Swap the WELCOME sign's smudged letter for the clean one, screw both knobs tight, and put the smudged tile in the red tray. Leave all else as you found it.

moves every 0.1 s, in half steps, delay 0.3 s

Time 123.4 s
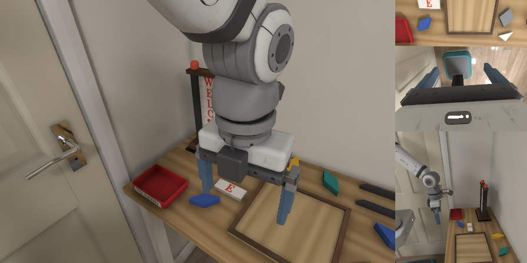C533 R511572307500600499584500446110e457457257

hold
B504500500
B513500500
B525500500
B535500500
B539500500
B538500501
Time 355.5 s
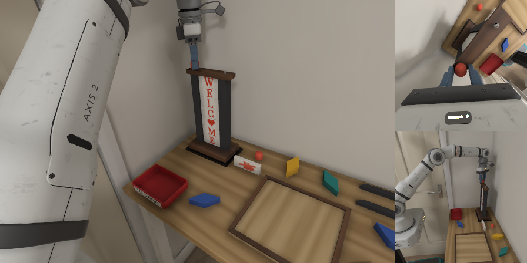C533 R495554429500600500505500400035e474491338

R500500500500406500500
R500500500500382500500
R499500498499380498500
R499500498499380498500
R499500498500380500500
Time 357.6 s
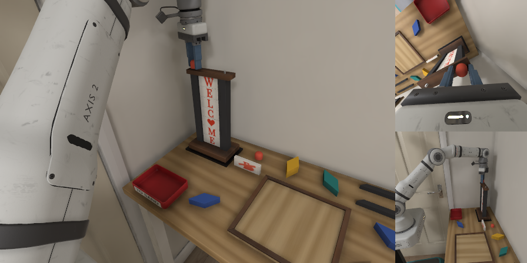C533 R495554428500600500445500584035e474491338

hold
hold
hold
R500500500500546500500
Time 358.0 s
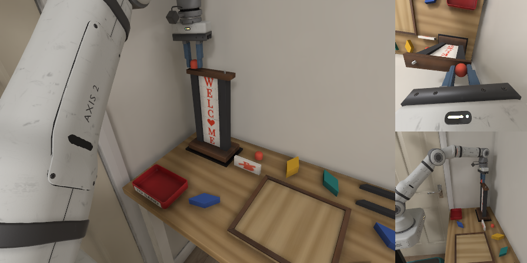C533 R495554429500600499410501543027e474492338

R500500500500592500500
R500500500500618500500
R502500499500620500500
R502500499500620500500
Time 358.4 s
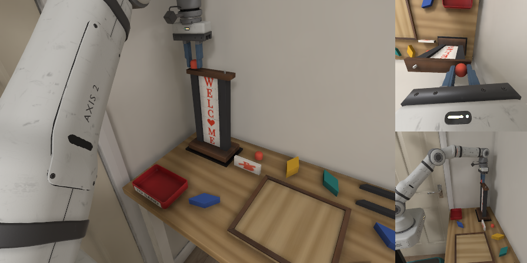C533 R495554429500600499415501552027e474492338

R502500499500620500500
R501500497500620500500
R501500497500618500500
R501500497500618500500
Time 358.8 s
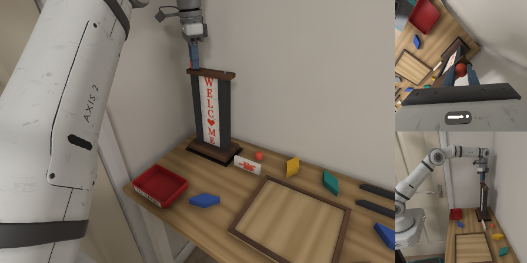C533 R495554429500600500491500600027e474492338

R501500497500620500500
R501500497500620500500
R501500497500620500500
R501500497500620500500
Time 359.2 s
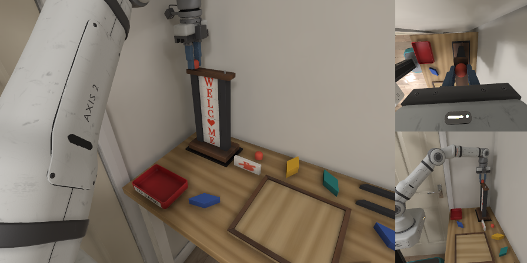C533 R495554429500600500568500574027e474491338

R501500497500620500500
R501500497498618501500
R501500497497618499500
R501500497498620501500
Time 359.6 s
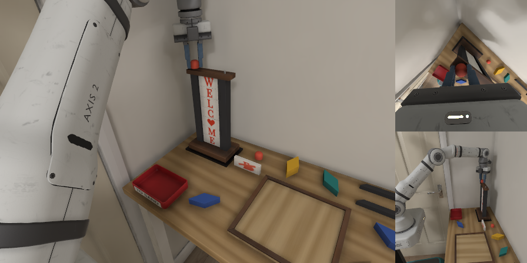C533 R495554429500600500600500499027e474491338

R499500498500618500500
R499500498500608500500
R499500498500594500500
R499500498500572500500
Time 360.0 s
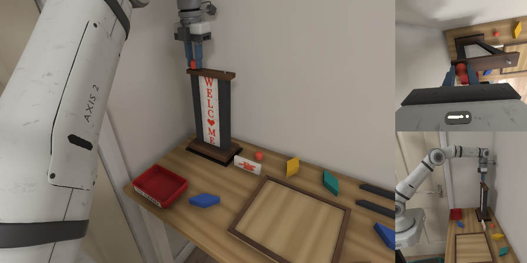C533 R495554429500600500566500425027e474492338

R499500498500550500510
R499500498500526500508
hold
hold
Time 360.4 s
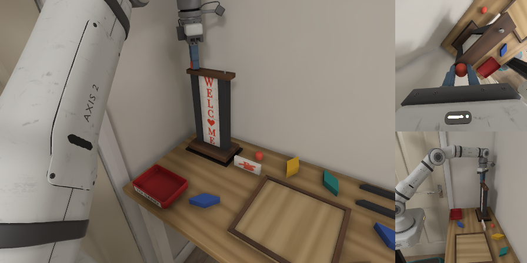C533 R495554429500600500512500401027e474491338

R500500500500500500500
hold
hold
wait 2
R500498500500454500500
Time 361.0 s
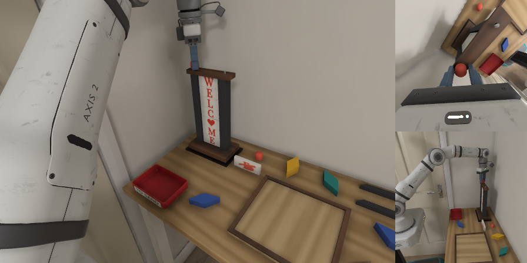C533 R495554428500600500505500400035e474491338

R500498500500406500500
R500498500500382500500
R500500500500380500500
R500500500500380500500
R500500500500380500500
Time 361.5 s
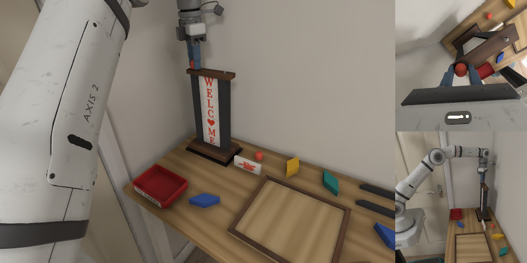C533 R495554429500600500544500410035e474491338

R500500500500380500500
R499500498500378500500
R499500498500378500500
R499498498500380500500
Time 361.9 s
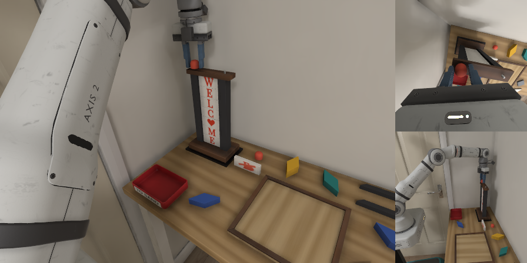C533 R495554429500600500596500473035e474492338

R500498500502380499500
R500500500502380499500
R500500500500380500500
R500500500499380498500
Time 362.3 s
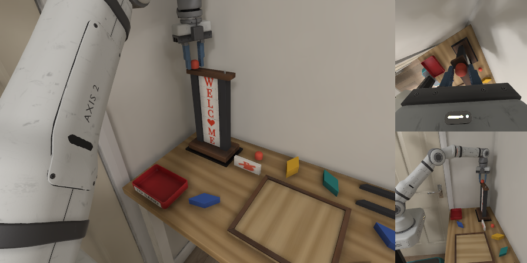C533 R495554429500600499589500545035e474492338

R500500500500380500500
R499498498500380500500
R500498500500380500500
R500500500500378500500
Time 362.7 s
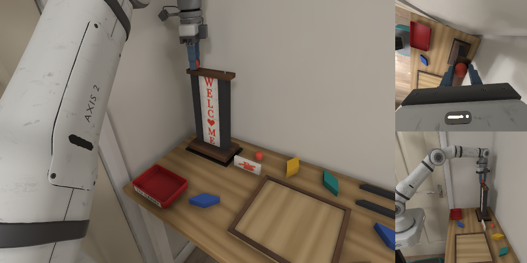C533 R495554429500600499516501599035e474492338

R498500501500378500500
R499500498500388500465
R500498500500428500500
R500500500501470502500
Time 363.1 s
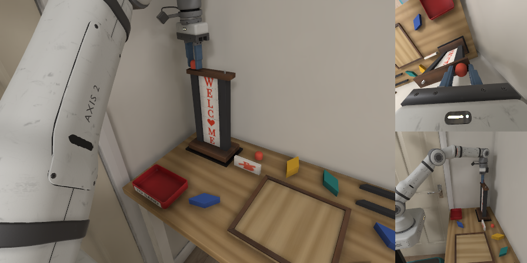C533 R495554429500600499436501577035e474492339

hold
hold
hold
R500500500500546500500
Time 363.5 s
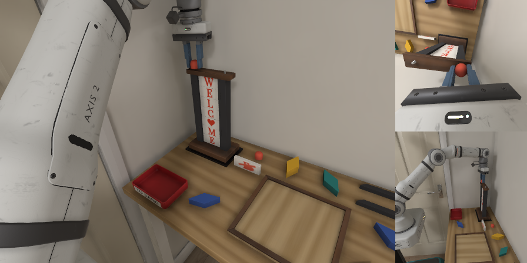C533 R495554429500600499410501543027e474492339

R500500500500594500500
R500500500500618500500
R500500500500618500500
R500500500500618500500
R502500499500620500500
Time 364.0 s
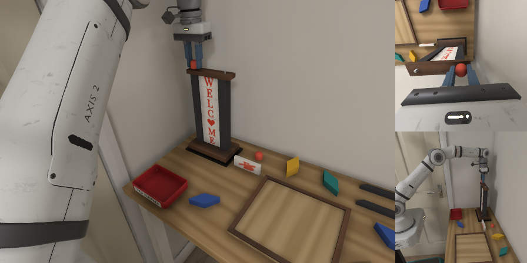C533 R495554429500600499427501568027e474492338

R502500499500620500500
R502500499500620500500
R502500499500620500500
R502500499500620500500
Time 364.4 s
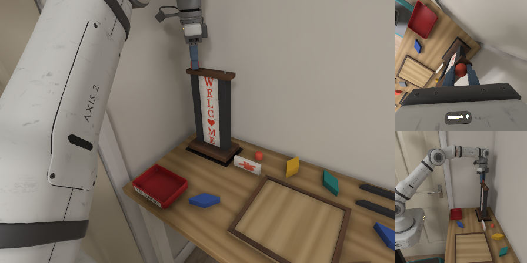C533 R495554429500600500501500600027e474492338

R502500499500620500500
R501500497500618500500
R501500497498618501500
R501500497498620501500
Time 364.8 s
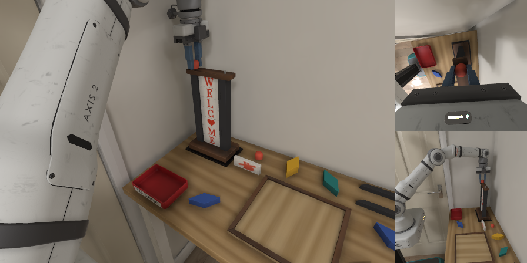C533 R495554429500600500575500566027e474491338

R499500498500620500500
R499500498500620500500
R499500498500620500500
R499500498500618500500
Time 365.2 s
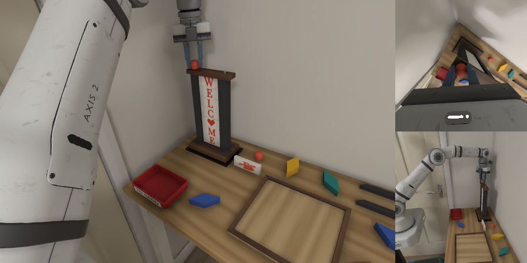C533 R495554429501600500599499489027e474491338

R499500498500608500500
R499500498500594500500
R499500498500572500500
R499500498500550500510
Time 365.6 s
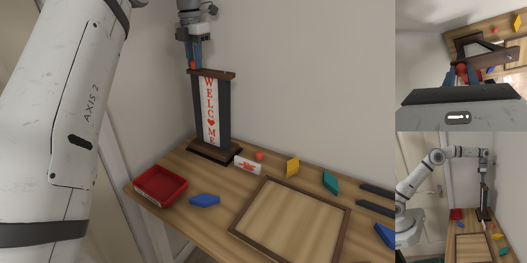C533 R495554429501600500566499425027e474491338

R499500498500526500508
hold
hold
hold
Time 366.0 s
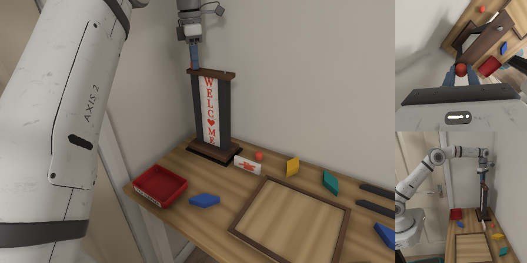C533 R495554429501600499512499401027e474492338

hold
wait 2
R500498500501454502500
R500498500501406502500
R500498500500382500500
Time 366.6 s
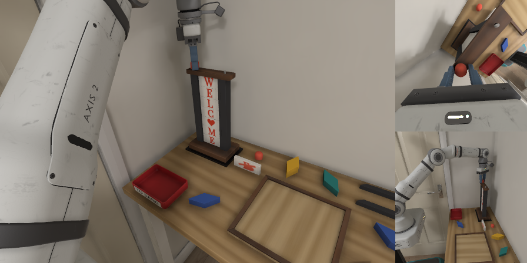C533 R495554429501600499505499400035e474492338

R500500500500380500500
R500500500500380500500
R500500500500380500500
R500500500500380500500
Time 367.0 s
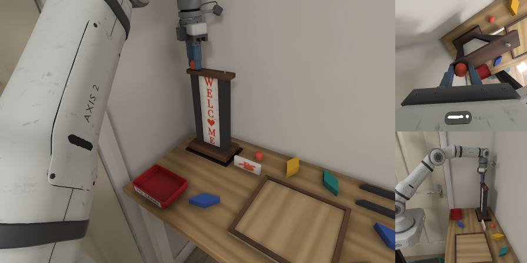C533 R495554429500600500544500410035e474491338

R500500500500378500500
R500500500500380500500
R500498500500380500500
R499498498500380500500
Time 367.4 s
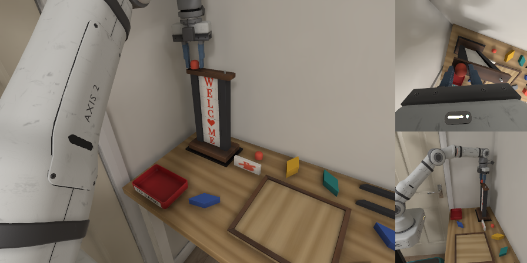C533 R495554429500600500599500483035e474492338

R499500498500380500500
R500500500502380499500
R500500500502380499500
R500500500500378500500
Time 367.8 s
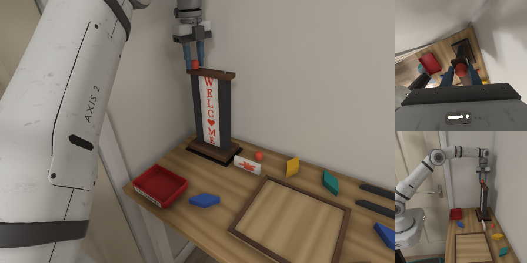C533 R495554429500600499578500563035e474492339

R500500500500378500500
R500500500500380500500
R499498498500380500500
R499498498500380500500
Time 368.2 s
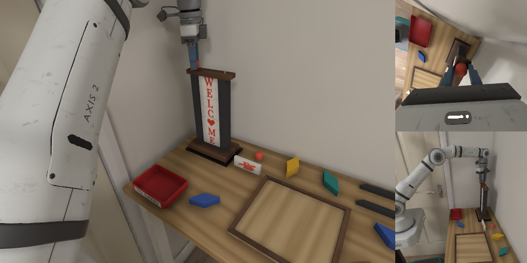C533 R495554429500600500516500599035e474492338

R500500500500388500465
R500500500500426500500
hold
hold
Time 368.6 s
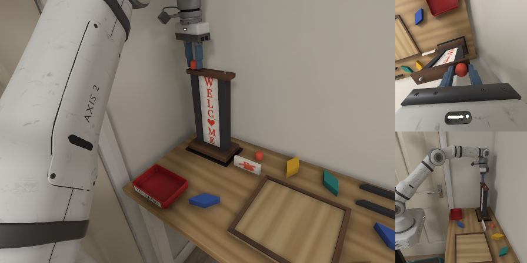C533 R495554429500600499436501577035e474492338

hold
hold
R500498500500546500500
R500498500500592500500
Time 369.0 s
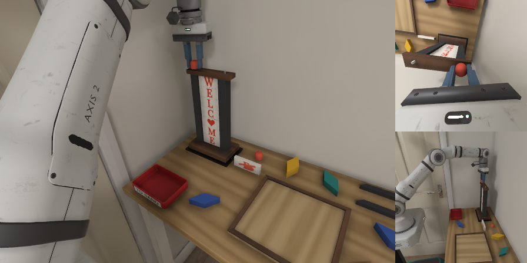C533 R495554429500600499410501543026e474492338

R500498500500618500500
R500498500500620500500
R500498500500620500500
R500498500500618500500
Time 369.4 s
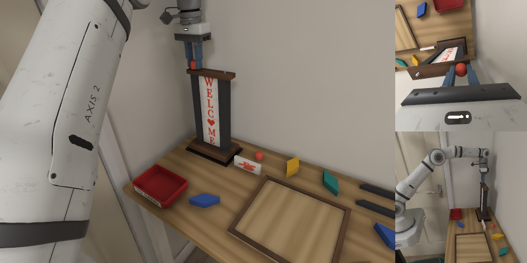C533 R495554429500600499427501568026e474492339

R500498500500618500500
R500498500500620500500
R500498500500620500500
R500498500500620500500
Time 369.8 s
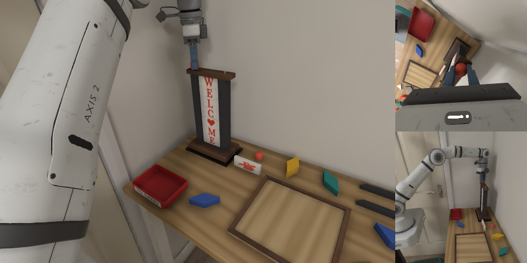C533 R495554429500600500512500599026e474492338

R500498500500620500500
R500498500500620500500
R500498500500618500500
R500498500500618500500
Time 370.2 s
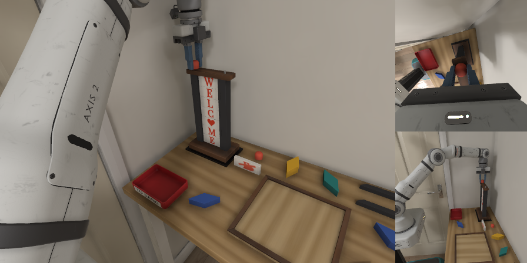C533 R495554429500600500582500558026e474491338

R500498500500620500500
R500498500500620500500
R500498500500620500500
R500498500500618500500
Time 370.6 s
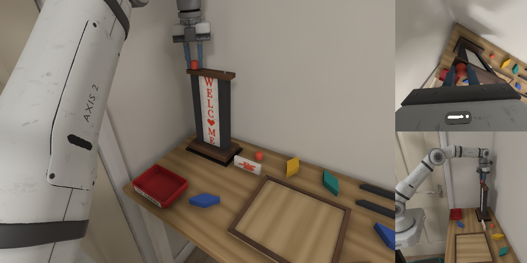C533 R495554429501600500598499478026e474491338

R500498500500608500500
R502498499500594500500
R502498499500572500500
R502498499500550500510
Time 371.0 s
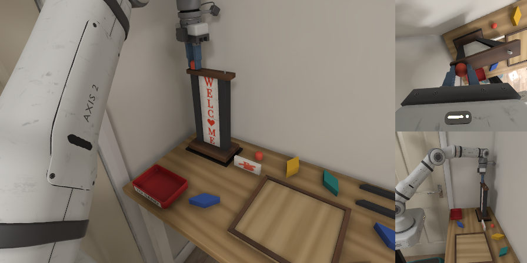C533 R495554429501600500550499413026e474491338

R502498499500526500509
hold
hold
hold
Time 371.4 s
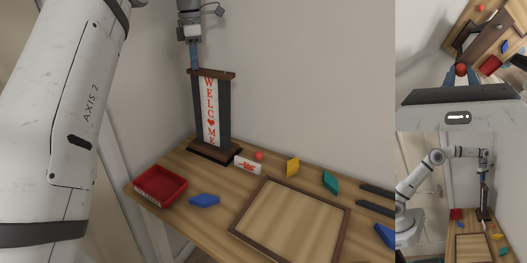C533 R495554429501600500506500400027e474491338

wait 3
R498500501500454500500
R498500501498406501500
R500500500498382501500
R500500500500380500500
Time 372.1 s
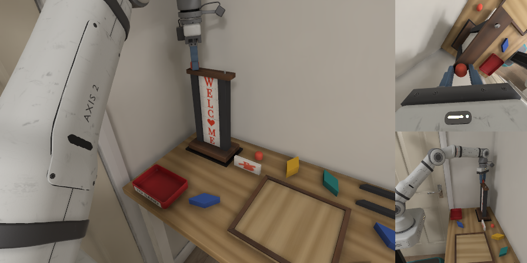C533 R495554429501600500505500400035e474491338

R499500498500380500500
R499498498500380500500
R500500500500380500500
R500500500500380500500
